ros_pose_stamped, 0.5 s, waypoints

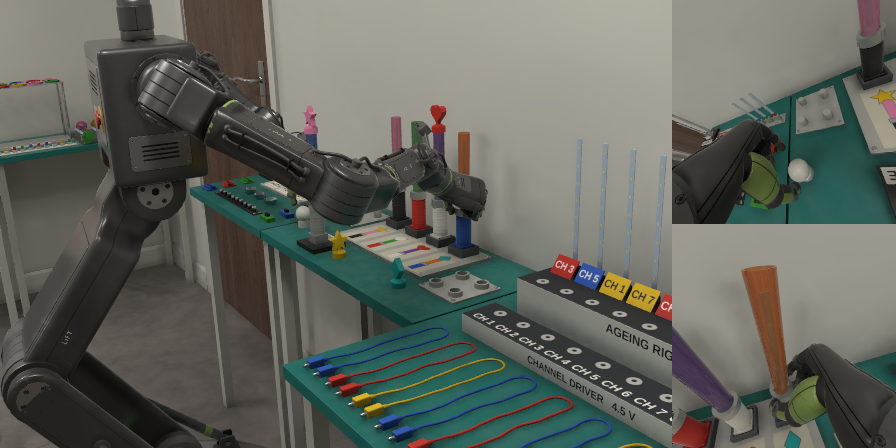R 629 -131 859, 26 61 -75, 92 -40 0, 19, tips 15 23 124, 15 71 126, 6 43 74, -10 40 66, -21 39 60. L 405 259 826, 0 0 -100, -84 -54 0, 33, tips 15 -14 124, 15 -80 125, 6 -43 74, -10 -40 66, -22 -39 59. Base. Camera -184 -1518 1352, 34 89 -31, 93 -37 -6
right_pose: {position: {x: 0.6291, y: -0.1313, z: 0.8592}, orientation: {x: -0.783, y: -0.512, z: -0.295, w: 0.195}}
right_gripper: {position: 0.0190}
right_thumb: {thumb_x: 0.0146, thumb_y: 0.0230, thumb_z: 0.1244}
right_index: {index_x: 0.0152, index_y: 0.0708, index_z: 0.1258}
right_middle: {middle_x: 0.0061, middle_y: 0.0432, middle_z: 0.0740}
right_ring: {ring_x: -0.0097, ring_y: 0.0399, ring_z: 0.0659}
right_little: {little_x: -0.0215, little_y: 0.0394, little_z: 0.0598}
left_pose: {position: {x: 0.4048, y: 0.2587, z: 0.8256}, orientation: {x: -0.878, y: 0.479, z: 0.000, w: 0.000}}
left_gripper: {position: 0.0331}
left_thumb: {thumb_x: 0.0147, thumb_y: -0.0136, thumb_z: 0.1241}
left_index: {index_x: 0.0153, index_y: -0.0800, index_z: 0.1254}
left_middle: {middle_x: 0.0064, middle_y: -0.0434, middle_z: 0.0737}
left_ring: {ring_x: -0.0101, ring_y: -0.0403, ring_z: 0.0662}
left_little: {little_x: -0.0218, little_y: -0.0391, little_z: 0.0593}
base: {forward: 0.0000, left: 0.0000, turn_left: 0.000}

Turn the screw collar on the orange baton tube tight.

right_pose: {position: {x: 0.6287, y: -0.1306, z: 0.8606}, orientation: {x: -0.899, y: -0.256, z: -0.342, w: 0.099}}
right_gripper: {position: 0.0017}
right_thumb: {thumb_x: 0.0164, thumb_y: 0.0390, thumb_z: 0.1212}
right_index: {index_x: 0.0172, index_y: 0.0558, index_z: 0.1218}
right_middle: {middle_x: 0.0061, middle_y: 0.0432, middle_z: 0.0687}
right_ring: {ring_x: -0.0096, ring_y: 0.0399, ring_z: 0.0606}
right_little: {little_x: -0.0209, little_y: 0.0394, little_z: 0.0550}
left_pose: {position: {x: 0.4045, y: 0.2591, z: 0.8257}, orientation: {x: -0.878, y: 0.479, z: 0.000, w: 0.000}}
left_thumb: {thumb_x: 0.0149, thumb_y: -0.0134, thumb_z: 0.1241}
left_middle: {middle_x: 0.0064, middle_y: -0.0434, middle_z: 0.0738}
left_ring: {ring_x: -0.0101, ring_y: -0.0401, ring_z: 0.0657}
left_little: {little_x: -0.0215, little_y: -0.0390, little_z: 0.0594}
base: {forward: 0.0000, left: -0.0001, turn_left: 0.000}
